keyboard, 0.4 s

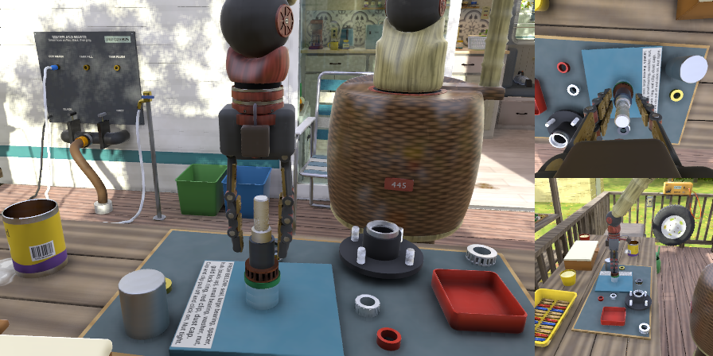R -11 273 528, 1 100 0, -100 1 7, 48. Camera 400, 0 34 94, 100 1 0

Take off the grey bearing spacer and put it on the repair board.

> f4 x20
